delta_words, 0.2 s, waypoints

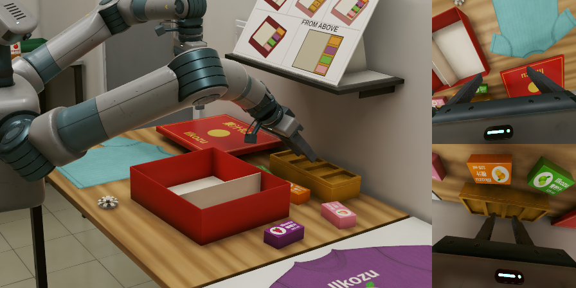R 251 617 1681, 59 71 39, -55 0 83, 46. L -65 502 1798, 0 100 0, -43 0 90, 128. Base. Camera 714, 1 33 94, 100 -2 0

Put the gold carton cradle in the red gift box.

R right 6 down 4 away 4 tipaway 0 L right 0 tipaway 0
